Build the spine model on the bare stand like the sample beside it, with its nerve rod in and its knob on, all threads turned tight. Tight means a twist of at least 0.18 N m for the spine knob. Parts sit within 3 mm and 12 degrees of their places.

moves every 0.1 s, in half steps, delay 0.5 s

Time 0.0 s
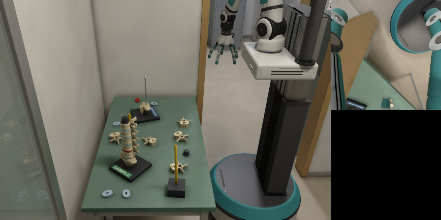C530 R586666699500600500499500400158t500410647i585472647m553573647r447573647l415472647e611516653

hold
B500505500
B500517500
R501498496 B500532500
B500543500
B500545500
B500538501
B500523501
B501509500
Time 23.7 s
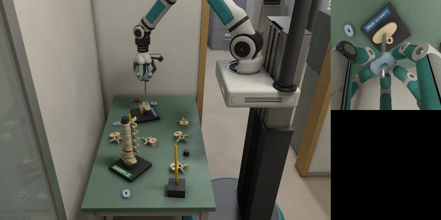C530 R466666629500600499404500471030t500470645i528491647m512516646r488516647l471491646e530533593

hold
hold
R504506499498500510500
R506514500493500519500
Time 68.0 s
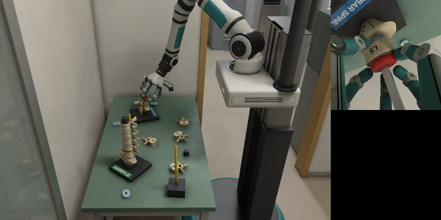C530 R467695630444581480425441471042t500450646i530493646m512516646r490514646l470493647e529550616

Rt500490500i515493500m513518500r487518500l484493499
Rt500495500m511516500r488516501l490496500
R504496501t500499500m508511500r490513500
R512486503t500502500r494508500
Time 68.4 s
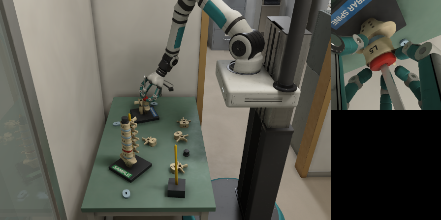C530 R467695630444581480425441471050t500446646i533492646m514519646r488517646l468492647e529550616

R519472505
R523456508502500500500t500503500
R521444507504498501500t500503500
R507430504510496501500t500503500
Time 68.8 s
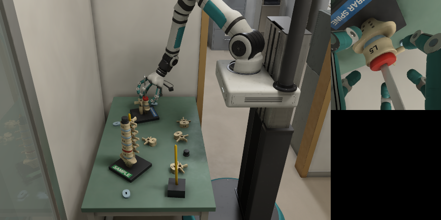C530 R467695630444581480425441471085t500434646i549485647m526536646r476534646l451484646e529550616

R490418499516494502500t500503500
R477402494522492504500t500503500
R474392489526492503500t500503500
R475386485528494505500t500503500
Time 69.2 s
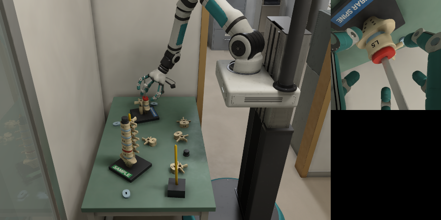C530 R470690631444581481425441471099t500436646i551483646m532544646r468544646l449484646e533545615

R476382479527494507500t500503500
R480380474527494507500t500503500
R483382471529496509500t500503500
R488384466528496511500
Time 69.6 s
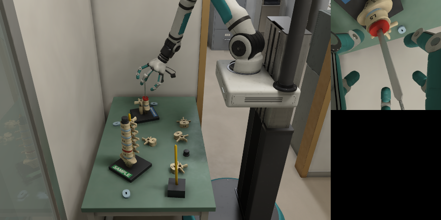C530 R469672632443582488427444461097t500439646i551483646m532544646r468544646l449484646e540532604

R492384459526496513500
R497386454525496515500t500501500
R501390449525496517500
R503396439523494516500
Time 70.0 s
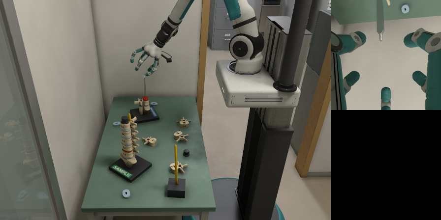C530 R463647628441580503431451447094t500443646i551483646m532544646r468544646l449484646e552519586

R504410429521494516500
R500452413514490510500
R493502405508488500500
R489550415501488490500
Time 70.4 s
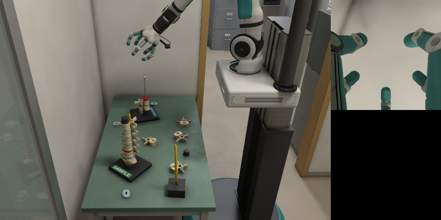C530 R461622619433572517437457435093t500445646i551483646m532544646r468544646l449484646e571511570

R487584429494488482500
R492602442493488478500
R498606450494490476500
R510608455496492474500
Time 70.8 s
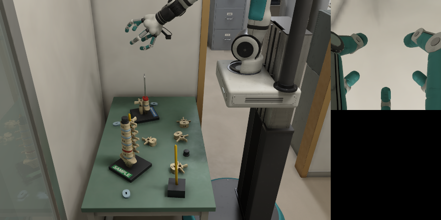C530 R461604606425562524444461427093t500445646i551483646m532544646r468544646l449484646e589511561

R519608457500494475500
R530604464510498478500
R540598471519504482500
R544588480523512489500
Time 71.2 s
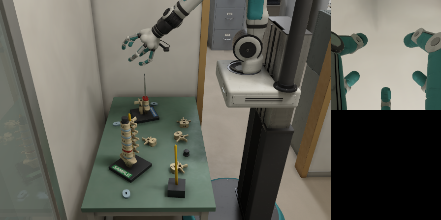C530 R459617588429569518447466422093t500445646i551483646m532544646r468544646l449484646e579511564

R545578487524518494500
R542568490522520495500
R541562494518518494500
R538550497516514496500
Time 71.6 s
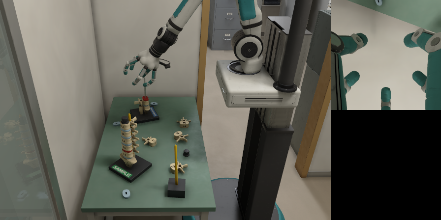C530 R463644577444581516445478419093t500445646i551483646m532544646r468544646l449484646e561513565

R531538500513510497500
R520520503507506498500
R508506502
hold
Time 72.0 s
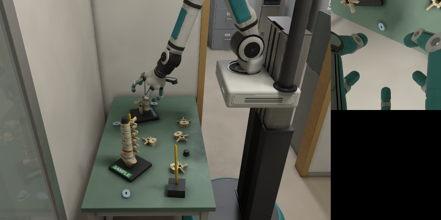C530 R472662574453580536435496424093t500445646i551483646m532544646r468544646l449484646e544519558

hold
hold
hold
R501500504
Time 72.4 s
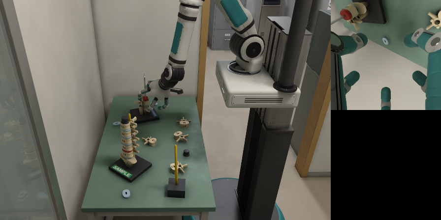C530 R478671573458578547429504430093t500445646i551483646m532544646r468544646l449484646e534525552

hold
hold
hold
R501494502
R501484502e500484500
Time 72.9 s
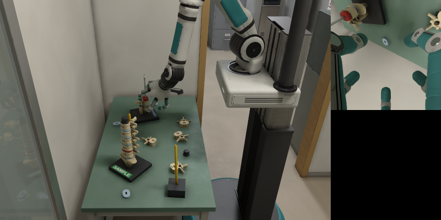C530 R478671573458578547429504430093t500445646i551483646m532544646r468544646l449484646e534525552

R503468503e498468500
R503454503e502456500
R501446502e510452502
R502448500e510454502
R504456501e502458500
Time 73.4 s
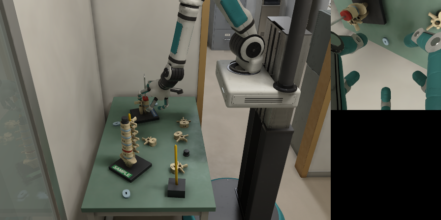C530 R478670574458578547429504430093t500445646i551483646m532544646r468544646l449484646e534525552

R501460502e498460500
R501460502e498460500
R501460502e498460500
R503460503e496462499
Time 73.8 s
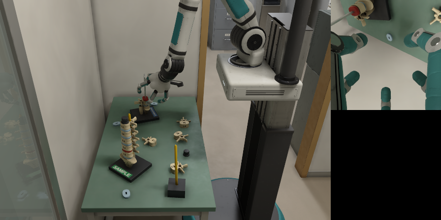C530 R478660574458578547429504430093t500445646i551483646m532544646r468544646l449484646e536516552

R501468502e488466497
R501482502e486480497
hold
hold
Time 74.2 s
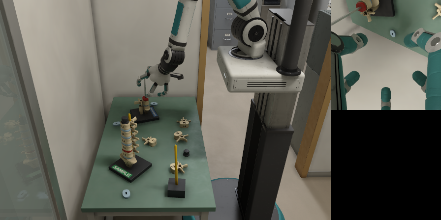C530 R478651574458578547429504430093t500445646i551483646m532544646r468544646l449484646e536507552

R503498503
hold
hold
R511508507
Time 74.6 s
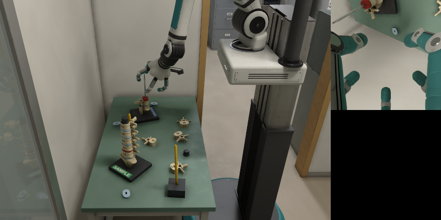C530 R478646574458578547429505430093t500445646i551483646m532544646r468544646l449484646e534500552

R519522515501498496500
R527536523502494490500
R534546529503490488500
R542556536508488485500
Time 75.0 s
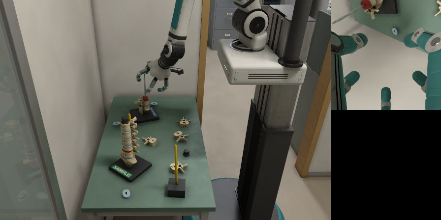C530 R478646574458578547429504430093t500445646i551483646m532544646r468544646l449484646e534500552

R552564538510488484500
R560572538513486481500
R571576539516486477500
R578578534519492476500
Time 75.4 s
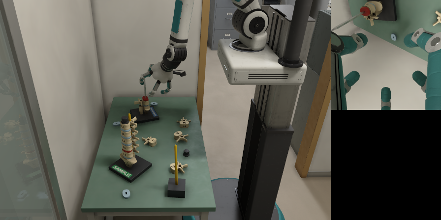C530 R482652577461579547431509428093t500445646i551483646m532544646r468544646l449484646e530503552

R581576529519498476500
R577572520516506477500
R571568514514514479500
R562564510511518482500
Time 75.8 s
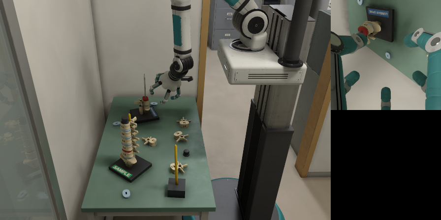C530 R494667585467580550441524423093t500445646i551483646m532544646r468544646l449484646e517513554

R550560505510518486500
R535552501507512489500
R523546500503508495500
R512530501500504498500
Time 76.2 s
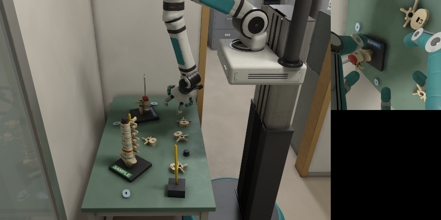C530 R509682590479578559447542426093t500445646i551483646m532544646r468544646l449484646e504533550

R506512501
hold
R501498502
Rt500494500i497501500m498498500r502497500l495498500
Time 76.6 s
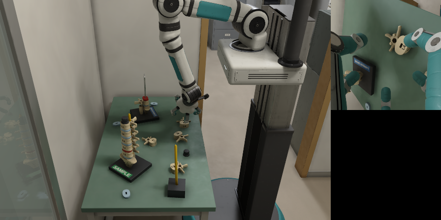C530 R520695591495574567444553436093t500445646i551483646m532544646r468544646l449484646e498550544

Rt500486501i495502500m495493502r503496500l484495500
Rt500491502m496494503l489496501
Rt500493502i497501500m490487497l491497501
Rt500494501m490486496l494498501
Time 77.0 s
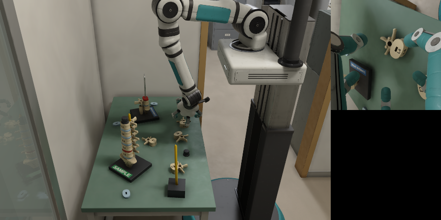C530 R522700591497574567443554437093t500445646i551483646m532544646r468544646l449484646e497555543

Rt500493501m490486496l494498501
Rt500492500m490487494l494498500
Rt500492500m490487493l494498500
Rt500492500m491487492l494498500
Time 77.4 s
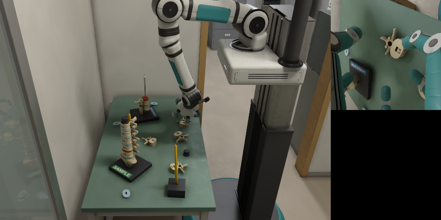C530 R522699591497574567444554437094t500435648i548485647m529540648r470541646l438480647e497555543

Rt500493499m491488491l495498500
Rt500492499m492489491l495498500
Rt500492499m492489490l495498500
Rt500493499m493490489l495498500
